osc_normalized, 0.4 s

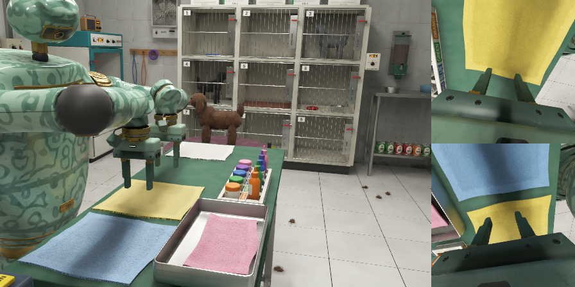R 363 22 87, 3 -1 -100, -100 -4 -2, 50. L 359 218 88, 2 -1 -100, -100 -6 -2, 48. Base. Camera 794 -823 430, -25 94 -24, 96 27 3

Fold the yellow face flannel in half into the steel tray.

[-0.057, 0.075, -0.018, -0.003, 0.028, -0.001, 0.09, -0.059, 0.072, -0.012, -0.004, 0.015, 0.000, 0.12, 0.000, 0.000, 0.000]
